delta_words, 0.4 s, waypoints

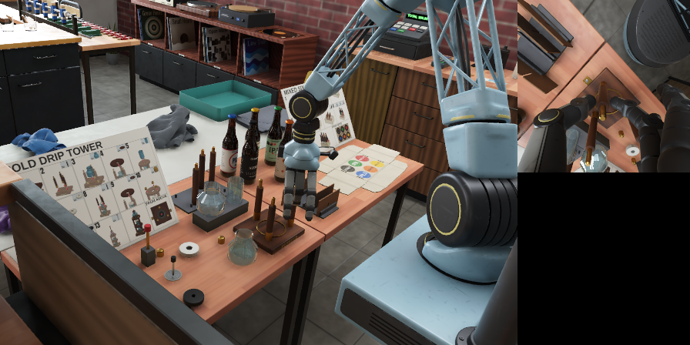R 170 644 1114, 1 100 0, 2 0 -100, 24, tips 0 -26 175, 30 97 175, 0 21 178, -30 98 175. Base. Camera 772, 5 46 89, 99 -10 0

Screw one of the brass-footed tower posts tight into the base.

R up 9 open 8t500497500i500524485m500505500r500526483 B500500500
